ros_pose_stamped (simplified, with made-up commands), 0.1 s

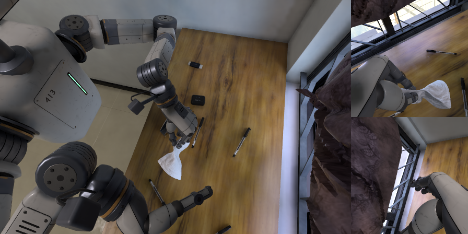R 531 -202 390, 86 36 -37, 21 -90 -38, 96, tips 15 -12 123, 21 106 124, 4 106 125, -13 107 122, -28 104 102. L 424 -24 197, -8 -38 -92, -98 17 2, 0, tips 15 -38 125, 17 -52 126, 6 -45 63, -10 -43 56, -22 -42 51. Camera 497 -174 730, -17 40 -90, 96 28 -6
right_pose: {position: {x: 0.5310, y: -0.2022, z: 0.3896}, orientation: {x: -0.828, y: 0.012, z: -0.513, w: 0.224}}
right_gripper: {position: 0.0960}
right_thumb: {thumb_x: 0.0149, thumb_y: -0.0120, thumb_z: 0.1231}
right_index: {index_x: 0.0211, index_y: 0.1056, index_z: 0.1242}
right_middle: {middle_x: 0.0039, middle_y: 0.1063, middle_z: 0.1253}
right_ring: {ring_x: -0.0126, ring_y: 0.1067, ring_z: 0.1216}
right_little: {little_x: -0.0282, little_y: 0.1043, little_z: 0.1022}
left_pose: {position: {x: 0.4241, y: -0.0236, z: 0.1973}, orientation: {x: 0.630, y: -0.750, z: 0.123, w: 0.159}}
left_gripper: {position: 0.0000}
left_thumb: {thumb_x: 0.0147, thumb_y: -0.0382, thumb_z: 0.1249}
left_index: {index_x: 0.0165, index_y: -0.0523, index_z: 0.1259}
left_middle: {middle_x: 0.0063, middle_y: -0.0448, middle_z: 0.0630}
left_ring: {ring_x: -0.0098, ring_y: -0.0431, ring_z: 0.0558}
left_little: {little_x: -0.0219, little_y: -0.0420, little_z: 0.0508}

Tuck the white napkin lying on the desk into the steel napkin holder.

right_pose: {position: {x: 0.5309, y: -0.2018, z: 0.3897}, orientation: {x: -0.828, y: 0.012, z: -0.513, w: 0.224}}
left_pose: {position: {x: 0.4128, y: 0.0165, z: 0.2192}, orientation: {x: 0.600, y: -0.775, z: 0.120, w: 0.161}}
left_thumb: {thumb_x: 0.0162, thumb_y: -0.0546, thumb_z: 0.1191}
left_index: {index_x: 0.0190, index_y: -0.0358, index_z: 0.1190}
left_middle: {middle_x: 0.0063, middle_y: -0.0449, middle_z: 0.0630}
left_ring: {ring_x: -0.0100, ring_y: -0.0434, ring_z: 0.0557}
left_little: {little_x: -0.0213, little_y: -0.0414, little_z: 0.0512}
